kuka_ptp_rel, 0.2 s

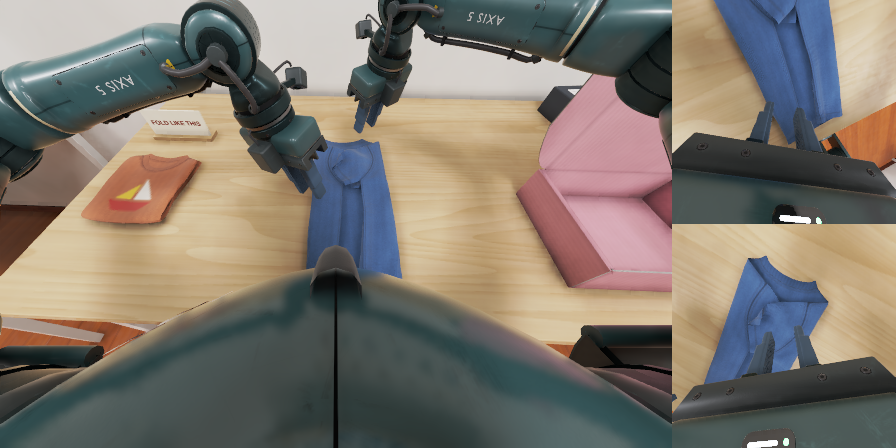R joints 104 23 -99 78 -82 76 15, 567 -65 894, 20 15 -97, 64 -77 1, 29. L joints 89 36 -76 118 -82 85 48, 369 44 896, 0 -30 -95, -57 -78 25, 29. Torso joints 253. Base. Head 0 55. Camera 101 0 1170, 57 0 -82, 0 -100 0

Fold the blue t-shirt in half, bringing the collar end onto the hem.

R: PTP_REL {A1 -1.58, A2 1.55, A3 1.75, A4 -2.17, A5 1.85, A6 -0.07, A7 -11.27}
L: PTP_REL {A1 -0.39, A2 -0.67, A3 -0.02, A4 -5.65, A5 -1.27, A6 0.73, A7 -11.98}
